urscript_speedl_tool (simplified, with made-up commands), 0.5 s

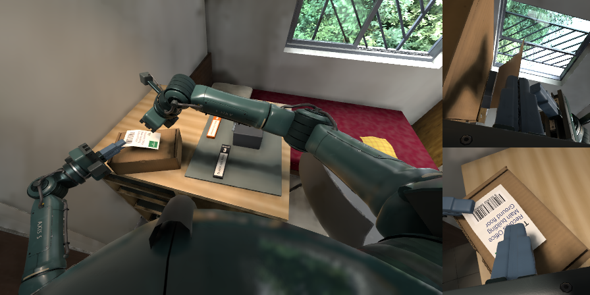R -228 368 404, -65 72 26, 38 0 93, 0. L -324 418 364, 64 0 77, 0 -100 1, 0. Base. Head -12 50. Camera 540, 0 77 64, 100 0 0

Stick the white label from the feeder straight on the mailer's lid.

right: speedl(in_tool([-0.085, -0.014, 0.097, 0.00, 0.01, 0.00]), a=5)
right: rq_move(246)
left: speedl(in_tool([0.001, -0.057, 0.001, 0.00, 0.02, 0.00]), a=5)
left: rq_move(255)
set_base([0.000, 0.000, 0.000])
set_head([0.00, 0.00])
